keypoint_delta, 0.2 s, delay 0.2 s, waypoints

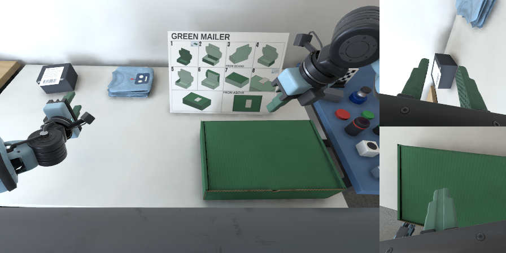R 211 354 316, -25 95 16, 92 18 35, 0. L -379 449 422, -17 25 95, 3 97 -25, 40. Base. Head 0 54. Camera 1377, 0 81 58, 100 0 0

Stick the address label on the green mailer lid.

R499500501500500498500500498 L500498500501502499501502500 B517566500 E500499
